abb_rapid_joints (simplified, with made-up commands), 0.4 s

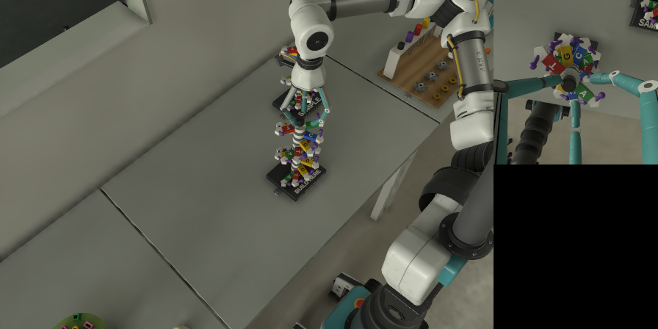R joints 124 44 -104 103 -68 92 -15, 475 -131 1050, 0 0 -100, -31 -95 0, 44, tips 0 -30 199, 26 14 199, -22 13 199. Torso joints 289. Base. Camera 35 449 1936, 42 -35 -84, -70 -71 -6
MoveAbsJ [124.3,43.7,-103.7,103.1,-68.2,92.3,-14.8], v10, fine, tool0;
g_MoveTo 43.9;
Set_thumb [0.0,-29.5,199.4];
Set_index [26.1,14.4,199.1];
Set_middle [-22.4,12.7,199.5];
Set_torso [289.5];
Set_base [0.0,0.0,0.0];

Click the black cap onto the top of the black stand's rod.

MoveAbsJ [127.0,43.9,-101.8,100.9,-65.7,96.5,-16.0], v80, fine, tool0;
g_MoveTo 94.5;
Set_thumb [0.0,-55.5,199.4];
Set_index [47.8,27.9,199.5];
Set_middle [-47.9,27.9,199.7];
Set_base [-0.1,0.1,0.0];
